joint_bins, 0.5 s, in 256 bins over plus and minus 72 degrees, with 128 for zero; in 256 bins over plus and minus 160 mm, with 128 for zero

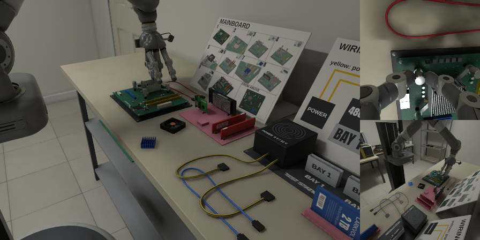R joints -43 42 -22 90 -10 64 95, 598 226 59, 0 -17 -99, -3 -99 17, 11, tips 0 -19 176, 30 107 171, 0 15 178, -30 107 170. Torso joints 699. Camera 143 -760 434, 44 76 -47, 86 -51 -2

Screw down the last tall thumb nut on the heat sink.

139 118 146 141 116 106 77 34 128 122 129 128 128 127 128 136 130 128 132 125 128
